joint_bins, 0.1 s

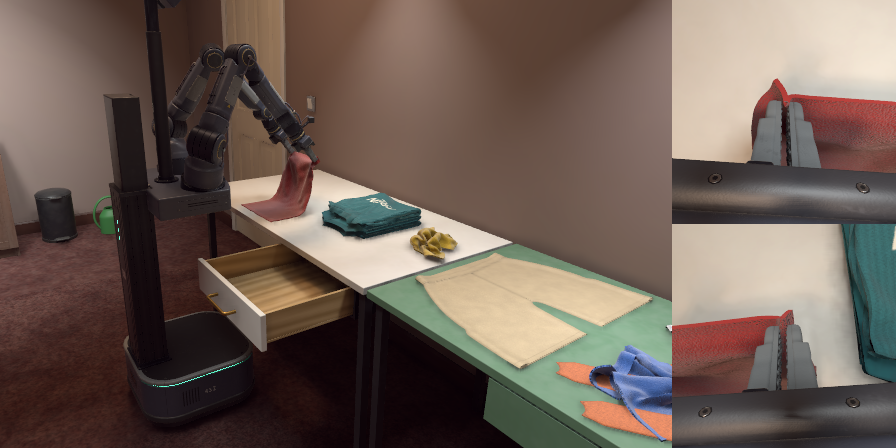R joints -43 43 -34 106 -49 9 64, 572 -98 1014, 60 0 -80, -1 -100 0, 4. L joints -50 48 -47 106 28 7 -10, 573 101 1014, 60 0 -80, 0 -100 0, 4. Torso joints 589. Base. Camera -586 -1941 1491, 54 77 -33, 82 -56 2

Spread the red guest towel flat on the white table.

133 139 127 120 129 122 129 7 140 135 137 120 128 124 126 4 128 128 128 128
